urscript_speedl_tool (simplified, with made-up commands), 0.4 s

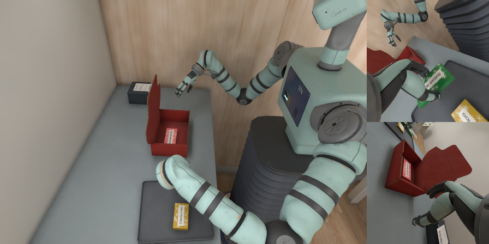R 13 594 904, -34 94 3, -63 -21 -75, 65, tips 13 0 104, 18 78 105, 3 78 105. L 14 643 431, 0 100 0, -18 0 -98, 43, tips 13 -9 105, 19 -64 105, 4 -65 105. Base. Camera 720, 1 66 75, 100 -2 0

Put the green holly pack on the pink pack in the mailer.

right: speedl(in_tool([-0.001, -0.001, 0.001, 0.00, 0.00, 0.00]), a=5)
right: rq_move(50)
right: set_thumb([0.000, 0.000, 0.000])
right: set_index([0.000, 0.000, 0.000])
right: set_middle([0.000, 0.000, 0.000])
left: speedl(in_tool([-0.155, -0.172, -0.066, -0.01, 0.00, -0.23]), a=5)
left: rq_move(164)
left: set_thumb([0.000, 0.000, 0.000])
left: set_index([0.000, 0.000, 0.000])
left: set_middle([0.000, 0.000, 0.000])
set_base([0.000, 0.000, 0.000])
